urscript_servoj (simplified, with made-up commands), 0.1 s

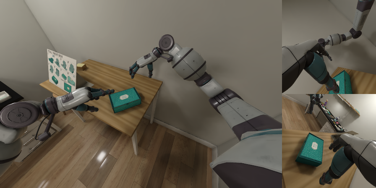R joints 67 48 -23 103 89 -82 -44, 714 -262 194, 16 10 -98, 24 96 13, 110, tips 21 -7 153, 30 123 155, 6 124 154. L joints 58 53 -37 128 106 -37 -50, 557 18 226, 25 -65 -72, 1 74 -67, 83, tips 21 12 152, 21 -128 153, 9 -55 93. Torso joints 447. Base. Head -24 46. Camera 206 -33 584, 64 -28 -72, -40 -91 0
right: servoj([1.1710, 0.8460, -0.4021, 1.7933, 1.5580, -1.4234, -0.7764])
right: rq_move(20)
right: set_thumb([0.021, -0.007, 0.153])
right: set_index([0.030, 0.123, 0.155])
right: set_middle([0.006, 0.124, 0.154])
left: servoj([1.0135, 0.9246, -0.6492, 2.2334, 1.8432, -0.6376, -0.8712])
left: rq_move(77)
left: set_thumb([0.021, 0.012, 0.152])
left: set_index([0.021, -0.128, 0.153])
left: set_middle([0.009, -0.055, 0.093])
set_torso([0.447])
set_base([0.000, 0.000, 0.0000])
set_head([-0.4169, 0.8027])

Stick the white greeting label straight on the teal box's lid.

halt
